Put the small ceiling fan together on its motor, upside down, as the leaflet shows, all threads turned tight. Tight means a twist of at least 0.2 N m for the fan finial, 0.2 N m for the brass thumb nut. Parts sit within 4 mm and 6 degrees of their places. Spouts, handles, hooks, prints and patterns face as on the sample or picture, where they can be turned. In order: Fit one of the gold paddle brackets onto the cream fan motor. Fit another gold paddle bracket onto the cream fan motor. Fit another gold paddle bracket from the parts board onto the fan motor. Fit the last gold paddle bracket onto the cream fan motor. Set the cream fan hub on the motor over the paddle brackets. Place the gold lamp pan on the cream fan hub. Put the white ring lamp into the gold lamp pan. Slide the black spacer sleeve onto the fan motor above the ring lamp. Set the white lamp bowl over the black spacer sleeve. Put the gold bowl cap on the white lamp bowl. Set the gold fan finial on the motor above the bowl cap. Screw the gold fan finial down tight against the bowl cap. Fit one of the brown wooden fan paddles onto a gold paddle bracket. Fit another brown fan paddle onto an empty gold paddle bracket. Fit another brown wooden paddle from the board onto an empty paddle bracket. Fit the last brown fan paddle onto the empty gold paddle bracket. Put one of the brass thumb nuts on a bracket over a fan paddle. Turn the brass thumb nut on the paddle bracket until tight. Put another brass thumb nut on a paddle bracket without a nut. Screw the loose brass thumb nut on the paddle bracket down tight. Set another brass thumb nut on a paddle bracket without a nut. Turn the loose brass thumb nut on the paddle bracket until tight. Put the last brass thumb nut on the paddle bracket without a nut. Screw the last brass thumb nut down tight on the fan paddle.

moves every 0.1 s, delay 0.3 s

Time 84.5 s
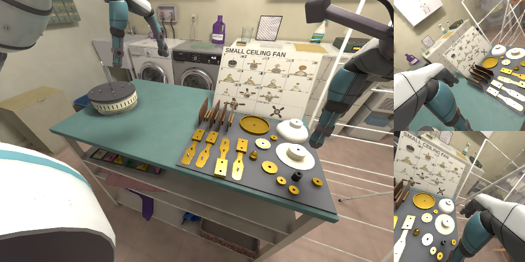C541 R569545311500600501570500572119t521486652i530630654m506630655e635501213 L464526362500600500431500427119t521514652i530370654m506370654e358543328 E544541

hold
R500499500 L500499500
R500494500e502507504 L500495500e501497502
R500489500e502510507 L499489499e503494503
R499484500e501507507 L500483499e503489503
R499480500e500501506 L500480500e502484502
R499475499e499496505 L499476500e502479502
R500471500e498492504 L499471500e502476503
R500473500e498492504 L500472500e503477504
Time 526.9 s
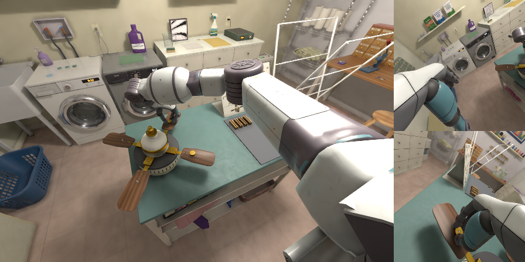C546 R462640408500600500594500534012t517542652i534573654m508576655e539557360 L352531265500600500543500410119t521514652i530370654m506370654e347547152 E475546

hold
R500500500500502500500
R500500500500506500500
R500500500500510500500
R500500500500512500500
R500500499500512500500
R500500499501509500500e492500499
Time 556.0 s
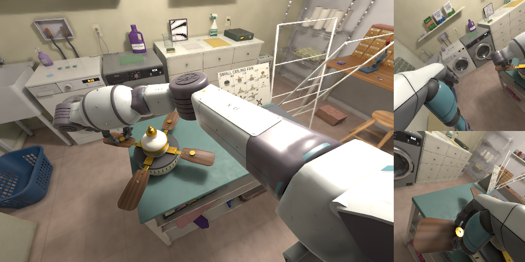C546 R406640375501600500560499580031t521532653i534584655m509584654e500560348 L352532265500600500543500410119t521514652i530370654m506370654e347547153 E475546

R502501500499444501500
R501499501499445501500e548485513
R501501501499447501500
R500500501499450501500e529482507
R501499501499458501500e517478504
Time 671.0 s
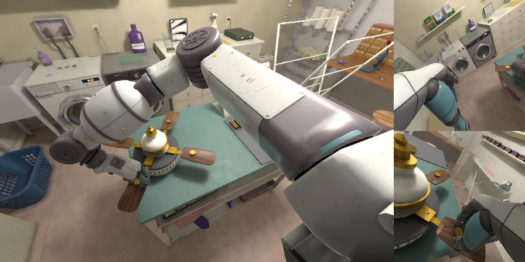C546 R442639317500600500598500481025t521535653i534580654m509581654e506537352 L353530264500600500543500410119t521514652i530370654m506370654e347547153 E475546

R500500501500523500500t500501500m499500500
R500500501500533500500t501510497i499495498m499497498
R500500501500543500500t502520494i498491497m499492496
R500501501500550501500t503522493i498489497m500490496e539507513
R501500501499554501500t502518494i498490497m500492497
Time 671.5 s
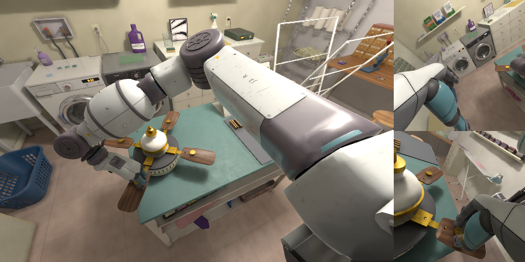C546 R442639317500600500593500462018t521537653i534576655m509576655e509538353 L353530264500600500543500410119t521514652i530370654m506370654e347547153 E475546

R501500500499555501500t502519494i498489497m500492497
R501500501499555501500t502522493i498488496m499490496
R501500500500554501500t503523492i498487495
R501500500500554502500e553488506
R501500500500553502500
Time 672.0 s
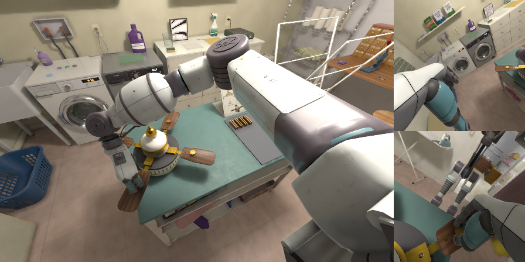C546 R442640317501600501532501405014t521541653i534576655m509575654e528542359 L353530264500600500543500410119t521514652i530370654m506370654e347547153 E475546

R501500500499548502500t503523492
R501500500499540502500
R501500500500529502500
R500500500500518501500
R500500500500509501500
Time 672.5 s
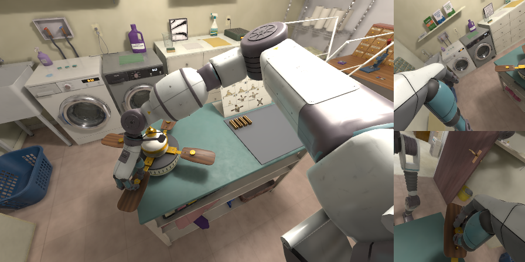C546 R442640318501600501443501418013t521541653i534575654m508575654e550535362 L353530265500600500543500410119t521514652i530370654m506370654e346547153 E475546

hold
hold
hold
hold
Rt502512497i498494498m500495498
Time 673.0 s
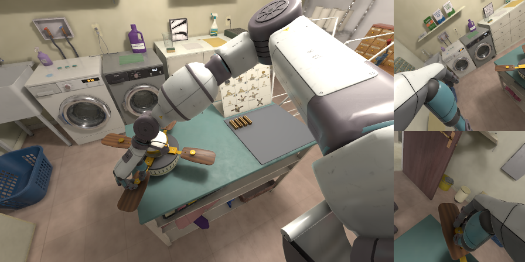C546 R442640317499600500421500439013t520541653i535575654m508575654e552524361 L353531265500600500543500410119t521514652i530370654m506370654e347547153 E475546

R500500500500499500500t500501500i500499500m500499500
R500500500500498500500t500499500i500501500m500501500
R500500500500496500500
R500500500500493500500t500500499i500501500m500501500
R500500500500488500500t500499500i500501500m500501500
R500500500500479499500t500496500i500505500m500505500
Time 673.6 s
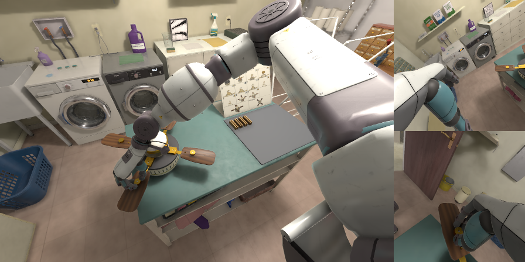C546 R442639317499600500422500437016t520539653i535576655m508576654e552525361 L353530265500600500543500410119t521514652i530370654m506370654e347547153 E475546

R499500500500469499500t501494500i499506500m500507500
R499501500500458500500m501507500
R499501501500450500500t501497500i499502500m501503500e461523498
R498500500500446499500m501500500
R497499499501446499500
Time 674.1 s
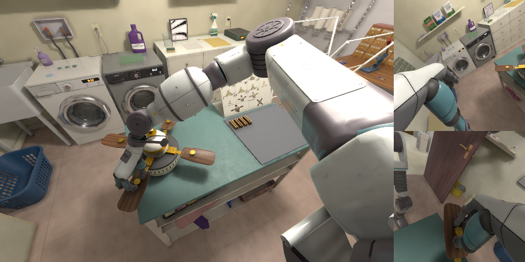C546 R442639317500600501444500417025t520536653i535581654m508581654e551535362 L353530265500600500543500410119t521514652i530370654m506370654e346547153 E475546

R498500499501452499500m500499500
R499501499501460498500
R500500500501472498500
R500500500501482499500
hold
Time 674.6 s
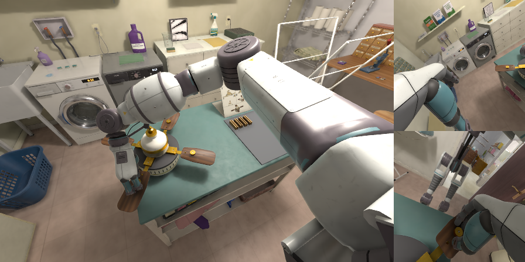C546 R442640317498600499528500404030t521533653i534583655m509583654e531543360 L353531264500600500543500410119t521514652i530370654m506370654e347547153 E475546

hold
hold
hold
Rt500501500i500499500m500498500
R500501500500501499500t500504500i500495500m500495500
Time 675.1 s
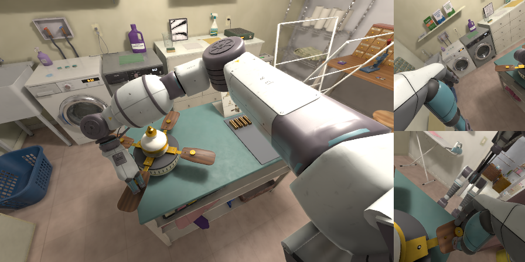C546 R442640317499600500554500416030t521533653i534583655m509583654e522543358 L353530264500600500543500410119t521514652i530370654m506370654e347547153 E475546

R500501500500502499500
R500500500500503500500t500504500i500495500m500495500
R500499500500504500500t500503500i500495500m500495500
R500500500500505500500t500503500i500495500m500495500
R500500500500508500500t500499500i500499500m500499500
R500500500500512500500t501511497i499495498m499495497
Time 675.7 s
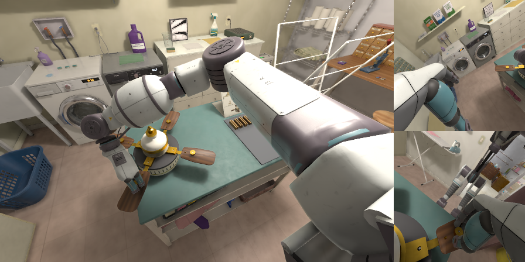C546 R442640317500600500552500414021t521537653i534578655m509578654e523543358 L353531264500600500543500410119t521514652i530370654m506370654e347547153 E475546

R500500501500516500500t503524492i498490496m499490495e514498504
R500500501500518501500t504532488i497486494m499486493
R500500501500520501500
R501500500500520501500i498486495m499485493
R501500500500520500500t506529489m499484493
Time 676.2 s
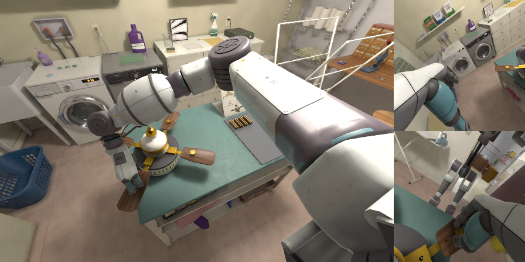C546 R442640317501600500534500406016t520539652i534575654m509576654e527543359 L353530264500600500543500410119t521514652i530370654m506370654e347547153 E475546

R500499500500520500500
R500500500499521500500t508528490
R500500500499520501500
R500500500500520501500
R500500500500520501500
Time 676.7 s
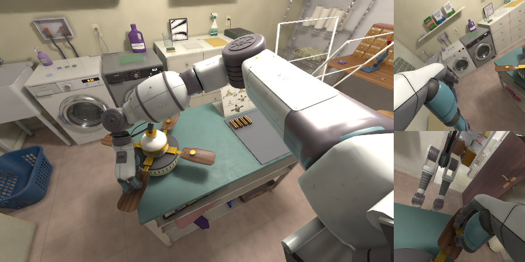C546 R442639317501600501499501400013t518541651i535573654m509576654e536542361 L353530264500600500543500410119t521514652i530370654m506370654e347547153 E475546

R500500499500521501500
R500500500500521500500t510527490
R500500500500520500500
R500500500500520501500
R500500500500520501500e512483499
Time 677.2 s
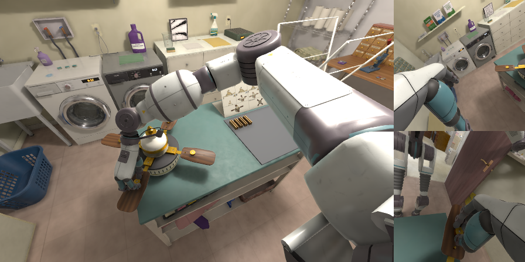C546 R442639317500600501464501407012t517542651i535572653m509576654e546540362 L353530264500600500543500410119t521514652i530370654m506370654e347547153 E475546

R500500500499521501500
R500500500499521500500t512527490m499483492
R500501500500520500500
R500500501500518500500
R500500501500515501500
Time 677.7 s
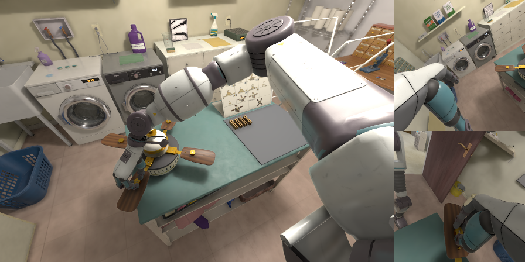C546 R442640317500600500434500425012t517542651i535572653m509576654e552533362 L352531265500600500543500410119t521514652i530370654m506370654e346547153 E475546

R500501501500510501500
Rt513527490m498481491
R500501501500503500500
R500500501500500500500
Rt515527490i496488496
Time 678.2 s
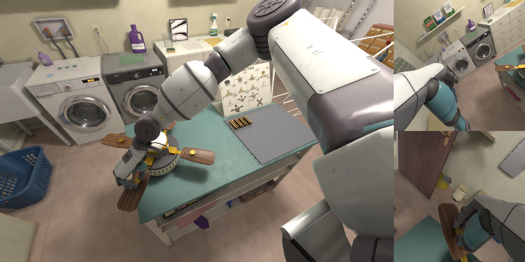C546 R442640317500600501418500442012t517542651i535572653m510577655e550521361 L352531265500600500543500410119t521514652i530370654m506370654e347547153 E475546

hold
Rt503520492m499485493
Ri498489496
R500500501500500500500t503521491m499485493
hold
hold
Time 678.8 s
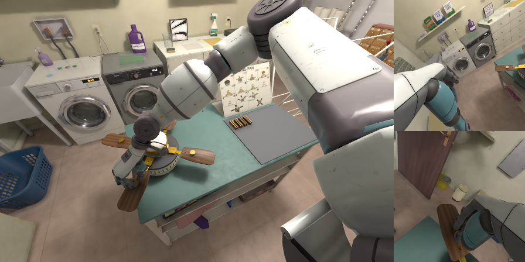C546 R442638317499600501418500442002t522549650i533569653m509574654e550520361 L352531265500600500543500410119t521514652i530370654m506370654e347547153 E475546

hold
hold
R500500500500500500500
hold
hold
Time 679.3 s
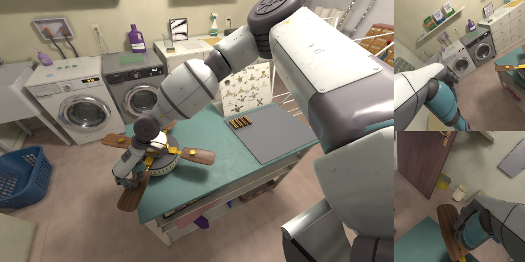C546 R442638317499600500418500442002t522549650i534569653m509574654e550520360 L353531265500600500543500410119t521514652i530370654m506370654e347547153 E475546

hold
Rt503519492i498491496m499486493
Rt501509497i499498499m499493496
Rt500494501i500508501m500503499
Rt500485503i500514502m500509500
Rt500483503i501515502m500510501
Rt500482503i500511501
Rt500491501i500503500m500502500
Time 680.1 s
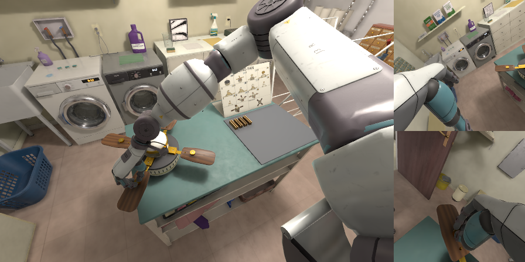C546 R442638317499600500418500442004t522548650i533571653m509574653e550520360 L353531265500600500543500410119t521514652i530370654m506370654e347547153 E475546

Rt500499500
hold
Rt500503500i500499500
R500501500
R501503501
R502505502500499499500
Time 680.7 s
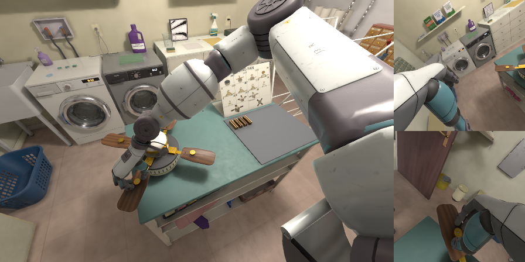C546 R442638317499600500418500442031t522532653i534583654m509583654e550520360 L353531265500600500543500410119t521514652i530370654m506370654e347547153 E475546

R502503502500498499500
R501501501500496500500
R500500500500492501500
R500502500500486500500
R500504500500477500500
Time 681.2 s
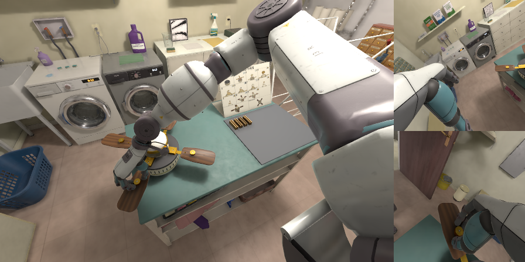C546 R443639317500600500420500441030t522533653i534583654m509583654e551521361 L353531265500600500543500410119t521514652i530370654m506370654e347547153 E475546

R499504501500467500500
R499504500499458499500
R498504500499452499500
R498504500500448499500t497499500
R497504501500446500500t496498500e446509493
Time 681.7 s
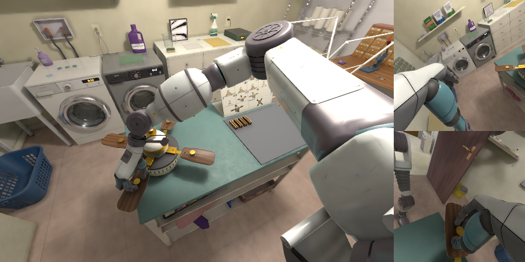C546 R442640318499600501448500415029t523534653i534583654m509583654e552535362 L352531265500600500543500410119t521514652i530370654m506370654e346547153 E475546

R497504500500445499500
R498504500500447499500t496497500
R499504500500454499500t496497500
R499504500501463499500
R499504500501474499500t496496501
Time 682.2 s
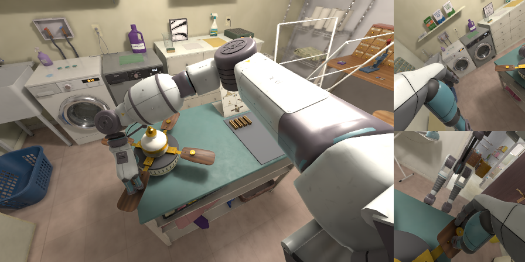C546 R442641318499600499536500407028t523535653i534583654m509583654e531544360 L352531265500600500543500410119t521514652i530370654m506370654e346547153 E475546

R499504500501484499500t498498500
R500504501501492499500t500504500i500498500m500498500
Rt501508499i500496499m500496499
Rt501509498
Rt500498500i500501500m500502500
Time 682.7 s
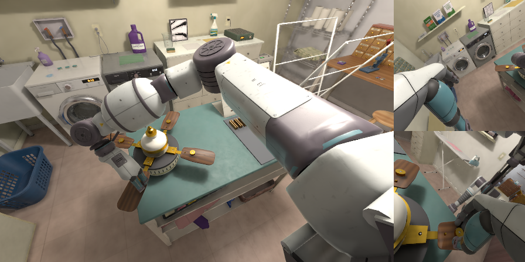C546 R442641318500600499576500435029t521534653i534583654m509583654e516543356 L352531265500600500543500410119t521514652i530370654m506370654e346547153 E475546

Rt499497501i500502501m500502501
R501503500500501500500i500499501m500498501
R499502500t499496501i500497501
R498502500500502500500i500496500m500496500
R498503500500503500500i500495500m500495500
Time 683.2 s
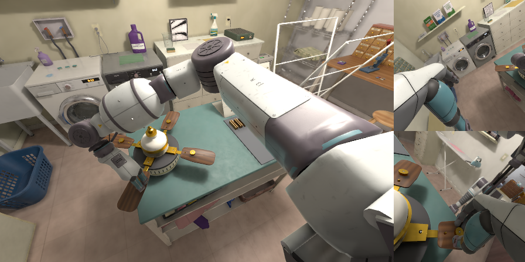C546 R442641318500600500577500436025t522536652i533581654m509582654e515543356 L352531265500600500543500410119t521514652i530370654m506370654e347547153 E475546

R499503501500505500500t500499500i500494500m500495500
R500503501500505500500i500495500m500495500
R500503501500508500500i500493499m500499500
R499503502501512500500i500493499m500501500
R499503502501516500500t501503500i499497499m500498499e512500504
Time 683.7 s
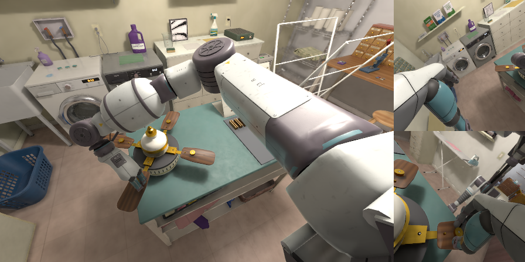C546 R442640318500600499574499433021t521534653i534576655m509575655e516543356 L352531265500600500543500410119t521514652i530370654m506370654e347547153 E475546

R500503502500519501500t502515497i498492497m500492497
R500503502500521501500t503527492i497487495m499486494
R500503502500522500500t504531489i497484493m499484492
R499503501500522500500m498483492
R499503501500522500500t506530490i497485494m498482492
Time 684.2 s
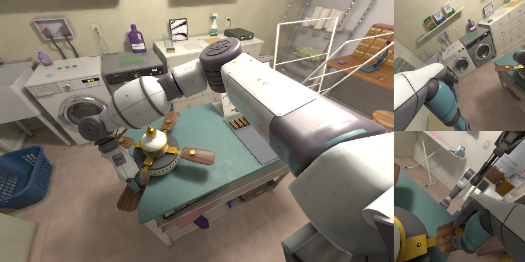C546 R442640318500600499556499417017t520536653i534572655m509574655e520544358 L352531265500600500543500410119t521514652i530370654m506370654e347547153 E475546

R499502501500518500500t508529490m498481492
R499500500500494500500
hold
hold
hold
